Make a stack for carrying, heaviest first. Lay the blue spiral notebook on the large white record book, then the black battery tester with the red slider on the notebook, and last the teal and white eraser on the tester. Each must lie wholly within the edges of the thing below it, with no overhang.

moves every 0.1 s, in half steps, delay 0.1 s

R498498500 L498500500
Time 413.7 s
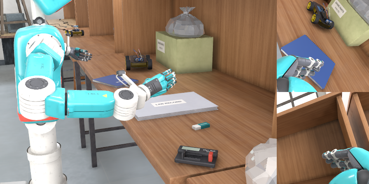C516 R513551474516510598590457490064t510492581i514569582m503570583r492570580l481569568e440551437 L441562647598514482490458410063t510508581i514431582m503430583r492430580l481431568e406580592

R501504512492512503500 L513506507509502507500
R505512532483530508500 L538518519524506520500
R509520551473546512500 L561532531539510535500
R511524561465558517500 L580540539552512544500
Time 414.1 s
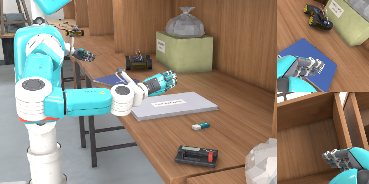C516 R514553478529519594589459481064t510492581i514569582m503570583r492570580l481569568e438552437 L447565649595525482490468406063t510508581i514431582m503430583r492430580l481431568e406580593

R511524557467556517500 L580540537552512544500
R508520547473544512500 L565532530543510536500
R507516540479536510500e555486505 L554526525537508529500
R507514534481536510500e569468506 L548524522532508527500
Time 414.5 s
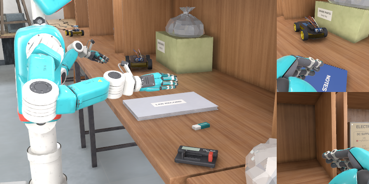C516 R518558489555542572583462459064t510492581i514569582m503570583r492570580l481569568e441553438 L462574657582556488487498401063t510508581i514431582m503430583r492430580l481431568e411576598

R506512526483532508500e565480514 L540520517526506522500
R503508516484528505500e546518524 L531516513519504516500
R502510518486524505500 L525512510517504515500
R502510522487520507500 L523510510517504515500
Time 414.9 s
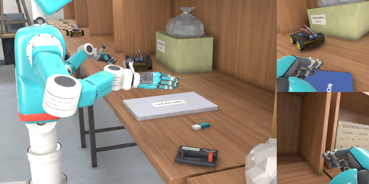C516 R520561494567553552574460446064t510492581i514569582m503570583r492570580l481569568e453551440 L471579661572569496482514403063t510508581i514431582m503430583r492430580l481431568e415574600

R502506518490512505500 L517508507513502509500
R501502508496506502500
hold
hold
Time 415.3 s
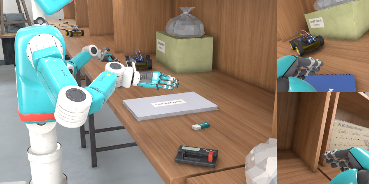C516 R520562497569557544571459442064t510492581i514569582m503570583r492570580l481569568e457561447 L474580662568573501480520404063t510508581i514431582m503430583r492430580l481431568e417572601

hold
hold
hold
R496498496 L498498496
hold
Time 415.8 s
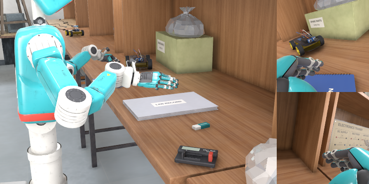C516 R520562497569557544570459442064t510492581i514569582m503570583r492570580l481569568e457561447 L474580662568573501480520404063t510508581i514431582m503430583r492430580l481431568e417572601

hold
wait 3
Re502508502 L498496498e504502504
Re504512502 Le504508504
Re506514501 Le505512506
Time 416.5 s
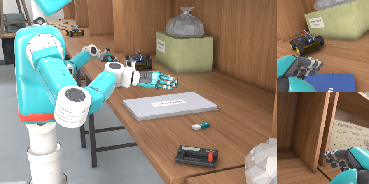C516 R520562497569557544570459442064t510492581i514569582m503570583r492570580l481569568e457561447 L473580662568573501480520404063t510508581i514431582m503430583r492430580l481431568e417573601

Re508514501 Le505514508
R498496496e510516501 Le505516508
Re512520501 Le505518510
R498498498e514522503 Le505520512
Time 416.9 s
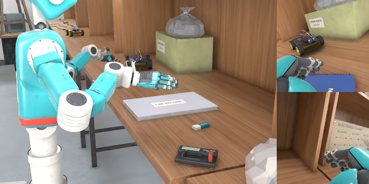C516 R520562497569557544571459442064t510492581i514569582m503570583r492570580l481569568e459564447 L473580662568573501480520404063t510508581i514431582m503430583r492430580l481431568e418576602

Re516524503 Le505522512
Re518526504 L498496498e507524513
Re519530506 Le507524513
Re519530506 Le507522513
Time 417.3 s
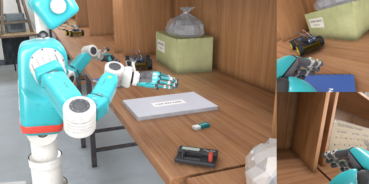C516 R520562497569557544571459442064t510492581i514569582m503570583r492570580l481569568e462568447 L473580662568573501480519404063t510508581i514431582m503430583r492430580l481431568e418581604

Re521530508 Le507522513
Re523530508 Le507522515
Re523532510 Le507522515
Re525532512 Le509520515
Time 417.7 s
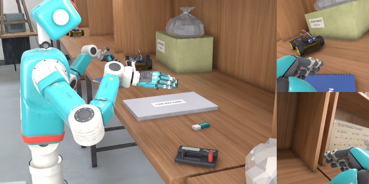C516 R520562497569557544571459442064t510492581i514569582m503570583r492570580l481569568e466574448 L473580662568573501480520404063t510508581i514431582m503430583r492430580l481431568e419586607

Re525532514 Le509520515
Re525530516 Le509518515
Re525528516 Le509516513
Re525526516 Le507516513
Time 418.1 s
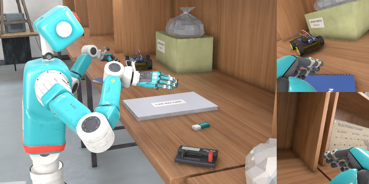C516 R520562497569557544571459442064t510492581i514569582m503570583r492570580l481569568e471581450 L474580662568573501480520404063t510508581i514431582m503430583r492430580l481431568e420591610

Re525526516 Le507516513
Re526524518 Le509514513
Re526522518 L498500496e509514511
Re524522518 Le509512511
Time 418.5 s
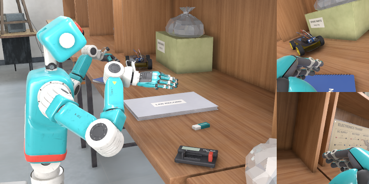C516 R520562497569557544571459442064t510492581i514569582m503570583r492570580l481569568e476586454 L474580662568573501480520404063t510508581i514431582m503430583r492430580l481431568e422594613

Re524520518 Le509510511
R498500498e521516516 Le509508509
Re515514513 L498500498e509508507
Re511510509 Le506506505
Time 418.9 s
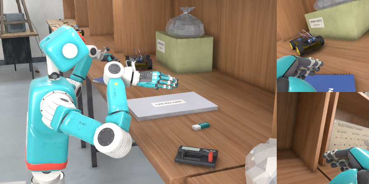C516 R520562497569557544571459442064t510492581i514569582m503570583r492570580l481569568e481589457 L474580662568573501480520404063t510508581i514431582m503430583r492430580l481431568e423597615

hold
R498502498e506508505 L498500498500500500500e506502501
Re504506504
hold
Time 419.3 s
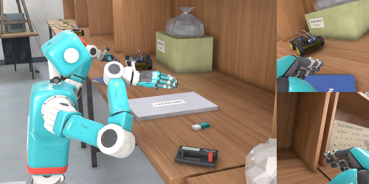C516 R520562497569557544571459442064t510492581i514569582m503570583r492570580l481569568e482590458 L473580662568573501480520404063t510508581i514431582m503430583r492430580l481431568e423597616

hold
R498500496
hold
hold
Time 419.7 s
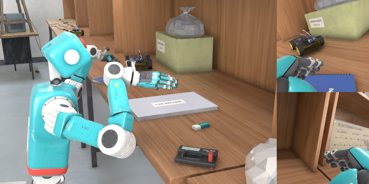C516 R520562497569557544570459442064t510492581i514569582m503570583r492570580l481569568e482591458 L474580662568573500480519404063t510508581i514431582m503430583r492430580l481431568e424598616

R500500498 L529516510518504517500
R502502498 L560534523537510533500
L587548535554514545500
L600554539561514551500
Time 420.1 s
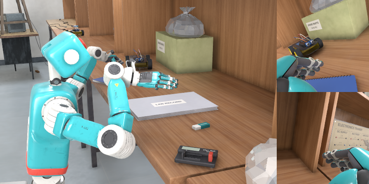C516 R520562497569557544570459442064t510492581i514569582m503570583r492570580l481569568e482591458 L480584665560580508474529408063t510508581i514431582m503430583r492430580l481431568e427596616

L591548536558514549500
L575538528548512540500
R496498498500498500500 L541522512530508523500
hold
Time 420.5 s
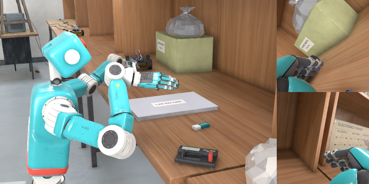C516 R521563497569557544570459442064t510492581i514569582m503570583r492570580l481569568e482591458 L498594674533587537452549427063t510508581i514431582m503430583r492430580l481431568e442590611

L498500496
R498500498 L498500496500500500500
L498500496
hold
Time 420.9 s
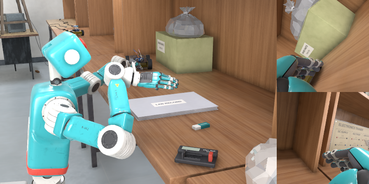C516 R520563497569557544571459443064t510492581i514569582m503570583r492570580l481569568e482591458 L500595674531586541449551431063t510508581i514431582m503430583r492430580l481431568e444588610

Lt507498501i500495498m500494499r500495498l499497498
Lt518488499i501494497r499494498l498496497
Lt518480500
Lt514471498
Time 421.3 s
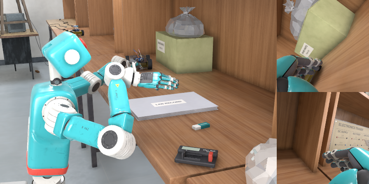C516 R521563497569557544571459443064t510492581i514569582m503570583r492570580l481569568e482591458 L500595674531586541449551431063t517505582i514427581m503426582r492426579l481430567e445588610

Lt507466492i500498499
Lt501464484
Lt497469480
Lt497481484
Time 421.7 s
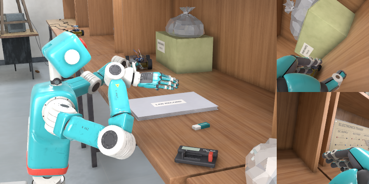C516 R521563497569557544571459443064t510492581i514569582m503570583r492570580l481569568e482591458 L500595674531586541449551431031t532467576i515427581m503424582r491424578l480429566e445588610

hold
Lt501497495
Lt507497494
Lt509496492
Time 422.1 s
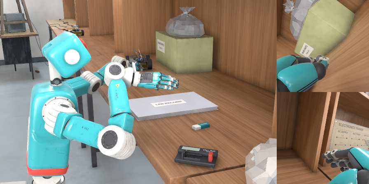C516 R521563497569557544571459443064t510492581i514569582m503570583r492570580l481569568e482591458 L500595674531586541449551431013t529448560i514426580m503424582r491424578l480427565e445588610

Lt508496492
Lt504498495
hold
L495508494
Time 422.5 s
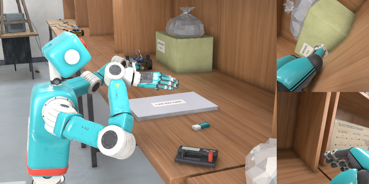C516 R521563497569557544571459443064t510492581i514569582m503570583r492570580l481569568e482591458 L500595674531586541449551431009t539444551i514426580m503424582r491424578l479427565e445588610

L495524494
L496540496
L494544497
L494544497500498500500
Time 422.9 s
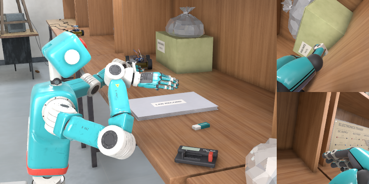C516 R521563497569557544571459443064t510492581i514569582m503570583r492570580l481569568e482591458 L500600674531586541449551431009t539444551i514426580m503424582r491424578l479427565e444592610

L494544497
L489538491
L480524478
L473510464
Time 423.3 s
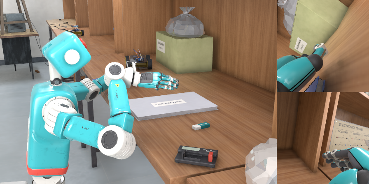C516 R521563497569557544571459443064t510492581i514569582m503570583r492570580l481569568e482591458 L500609674530586541450551430009t539444551i514426580m503424582r491424578l479427565e441598610

L470502454498500502500
L471496448496500504500r501502501
L471494444494498505500r501505502
L471496444494498503500r501507503
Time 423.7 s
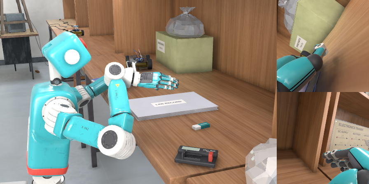C516 R520563497569557544571459443064t510492581i514569582m503570583r492570580l481569568e482591458 L494611666529587540449550430009t539444551i514426580m503424582r491422577l479427565e431606612

L469496446494500503500r500509503
L474496458496500502500r500510503
L484498477498500502500r499509503
Lr499505501
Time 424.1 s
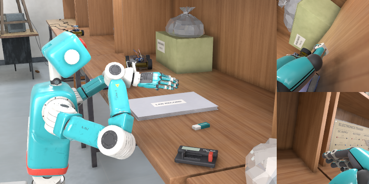C516 R520563497569557544571459443064t510492581i514569582m503570583r492570580l481569568e482591458 L488610655527589538448546428009t539444551i514426580m503424582r492427579l479427565e422608613

Lr498499500
Lr498494498
L489500491r498490496
L472498474498498500500r499490496
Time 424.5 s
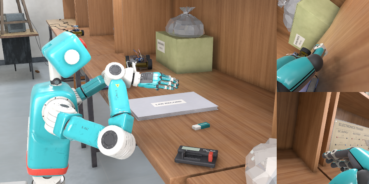C516 R521563497569557544571459443064t510492581i514569582m503570583r492570580l481569568e482591458 L488610654526589537448546428009t539444551i514426580m503424582r490426579l479427565e422608613

L457496462498496500500r501497499
L448498458498496500500r502505502
L457498468498496502500m499502501e462498499
L476498482498498502500m498503501r501506502
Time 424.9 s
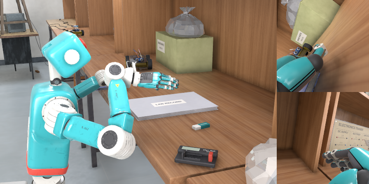C516 R520563497569557544571459443064t510492581i514569582m503570583r492570580l481569568e482591458 L479610647525590537449545426009t539444551i514426580m503423581r491420577l479427565e413609613

Lm498503501r501508503
Lm498503501r501510504
Lm498504501r501512505
R496496498 L496498498m499503501r500512505
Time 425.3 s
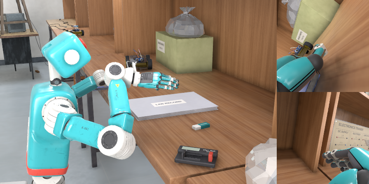C516 R521563497569557544571459443064t510492581i514569582m503570583r492570580l481569568e482591458 L478610646524590536450544426009t539444551i514426580m502425582r491423578l479427565e411608613

R496486498e507496513 L496488498r500513505e508498495
R496470498e508488521 L496474500m500501500r500513504e513490491
R496456498e506474522 L498460500500500498500m500499499r500509502e515478491
R496446498e508464521 L498448498m501498499r500496498e515468493
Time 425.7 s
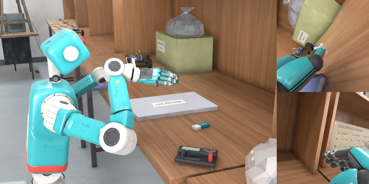C516 R520558497569557544571459443064t510492581i514569582m503570583r492570580l481569568e483590460 L478606646524590536450544425007t539444551i514426580m502427583r491435582l479427565e412607612

R498446498e508460521 L498444496r500490497e516464495
R500452498e503464516 L498450498r500490497e514464495
R498456498e501466514 L498454498m500499500r500494498e512464495
R498458498e501466512 L496456498e510464495
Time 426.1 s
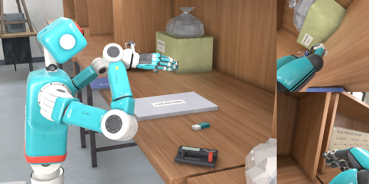C516 R520547497569557544571459443064t510492581i514569582m503570583r492570580l481569568e485581464 L478595646525590536450544426008t539444551i514426580m503425582r491426579l479427565e414600611

R498460498e499468512 L496460498e510466495
R498460498e501468512 L498460498e510466495
R498460498e501470514 L498460498e512466495
R500462498e499472514 L498462498e511468493
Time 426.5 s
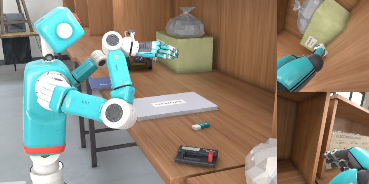C516 R520539497569557544571459443064t510492581i514569582m503570583r492570580l481569568e485574467 L477586646525590536450544426009t539444551i514426580m502424582r491425579l479427565e415593609

R500466498e499474514 L498466498e511470491
R498474498e497482514 L498474498e509474489
Re499496516 Le511488489
R498496498
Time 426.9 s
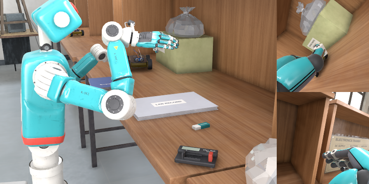C516 R520533497569557544571459443064t510492581i514569582m503570583r492570580l481569568e484568469 L477580646525590536450544426009t539444551i514426580m502424582r491425579l479427565e416587608

hold
R500498498 L500496498500500502500
R498498498 L498496498
L494498497502500498500t503504504i500508502m500516501r500512502l501508505
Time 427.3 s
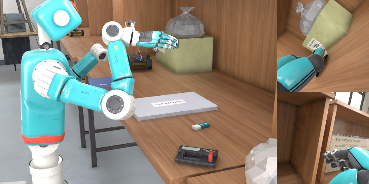C516 R521533497569557544571459443064t510492581i514569582m503570583r492570580l481569568e484569471 L478580646524590536450544426009t539444551i514426580m502424582r491425579l479427565e417586607

L467506489517500486500t504519517i499517503m500518502r501518501l502512507
L434516480538498475500t493534527m500516500
L403524472557496463500t471543526l501508503
L381528470570492456500t467536516m500502499r500502500
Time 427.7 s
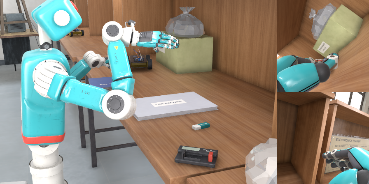C516 R520533497569557544571459443064t510492581i514569582m503570583r492570580l481569568e485569471 L469582644535578552457563435014t540466572i514442583m503442583r492442580l481438571e408592602

L379530472571492458500t476521506
L393534475565494462500
L420550479558498469500l501500500
L450576480546500474500t497501499e583524414
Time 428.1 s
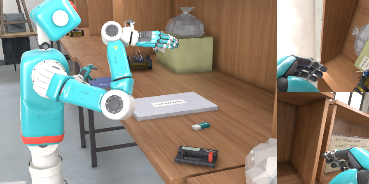C516 R520533497569557544571459443064t510492581i514569582m503570583r492570580l481569568e485569471 L446587640549532581484595473041t511494583i514443583m503443582r492443580l481442572e395607569

L475588486536500479500t499501499e563510468
L485582493528498481500e535504509
L492562495521498486500e518502521
L496530496e507502515
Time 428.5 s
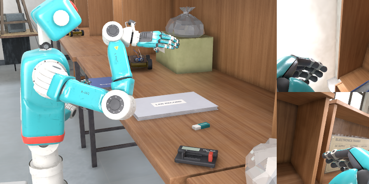C516 R521533497569557544571459443064t510492581i514569582m503570583r492570580l481569568e484569471 L441604638551504586498600497042t510495582i514443583m503443582r492443580l482442572e407610559

hold
L500500500
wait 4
L498498500
L496498502
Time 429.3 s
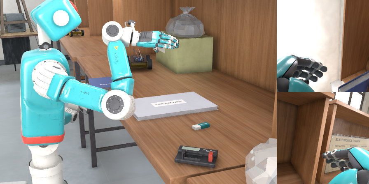C516 R521533497569557544571459443064t510492581i514569582m503570583r492570580l481569568e485569471 L441606638550501586499600500042t510495582i514443583m503443582r492443580l482442572e408610561

hold
hold
hold
L510500517t500494500i500503499m500505500r500505500l500506500
L519500534e508500541
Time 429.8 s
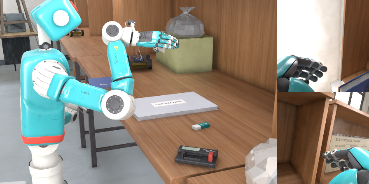C516 R521533497569557544571459443064t510492581i514569582m503570583r492570580l481569568e485569471 L440606638550501586499600500042t510495582i514443583m503443582r492443580l482442572e408610561

L524500542t500494500i500504500m500505500r500505500l500506500
L522500542t500495500i500505500m500505500r500505500l500505500
L522500542502500498500t500496500i500505500m500505500r500505500l500506500
L519500538t500496500i500505500m500505500r500505500l500505500
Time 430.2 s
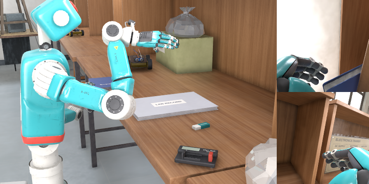C516 R521533497569557544571459443064t510492581i514569582m503570583r492570580l481569568e485569471 L445606646550501586500600500031t510489582i513447583m503449583r492448580l482449572e410610570

L512500525t500497500i500505500m500505500r500505500l500505500
Lt500497500i500504500m500505500r500505500l500505500
Lt500497500i500505500m500505500r500505500l500505500
L498498498500502500500t500496500i500504500m500505500r500505500l500505500
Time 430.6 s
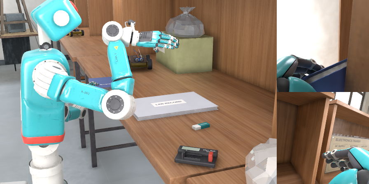C516 R521533497569557544571459443064t510492581i514569582m503570583r492570580l481569568e485569471 L448607652550500586500600500020t510485582i513454583m503455583r492455580l482456572e414608577

L498498498i500504500m500505500r500505500l500505500
Lt500496500i500505500m500505500r500505500l500505500
Lt500496500m500500499r500505500l500499500
Lt500496500i500505500m500499499r500500499
